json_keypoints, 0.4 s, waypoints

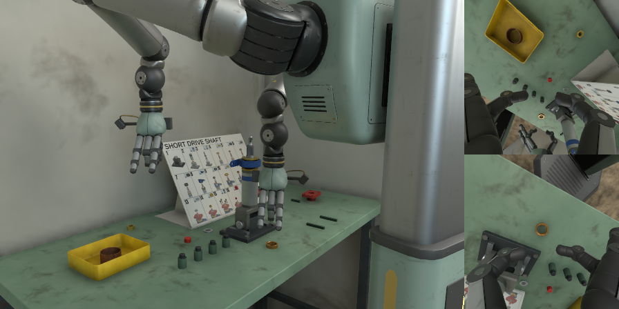R 322 5 86, 0 0 -100, -73 69 0, 43, tips 0 -31 129, 23 102 129, 0 29 131, -23 102 129. L 493 281 232, -1 -1 -100, 81 -59 0, 39, tips 0 30 129, 23 -103 129, 0 -28 131, -23 -103 129. Base. Camera -437 635 423, 83 -54 -16, -55 -84 0
{"right": {"points": [322.3, 4.8, 205.9, 344.8, -16.5, 85.8, 299.2, 26.6, 86.0], "thumb": [0.0, -31.1, 128.9], "index": [23.0, 102.4, 129.1], "middle": [0.0, 29.4, 130.8], "ring": [-23.0, 102.3, 129.3]}, "left": {"points": [493.6, 281.9, 352.3, 516.6, 263.6, 232.2, 468.5, 298.5, 232.4], "thumb": [0.0, 29.6, 129.1], "index": [23.0, -102.9, 129.0], "middle": [0.0, -27.6, 131.0], "ring": [-23.0, -102.9, 129.0]}, "base": [0.0, 0.0, 0.000]}

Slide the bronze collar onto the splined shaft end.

{"right": {"points": [319.3, 4.7, 125.4, 342.4, -16.2, 5.3, 296.1, 26.8, 5.5], "thumb": [0.0, -30.8, 128.8], "index": [23.0, 102.1, 129.4], "middle": [0.0, 29.1, 130.7]}, "left": {"points": [493.6, 281.6, 352.8, 516.6, 263.4, 232.7, 468.4, 298.3, 232.9], "thumb": [0.0, 29.3, 129.3], "index": [23.0, -102.0, 129.5], "middle": [0.0, -27.7, 130.9], "ring": [-23.0, -102.0, 128.8]}}
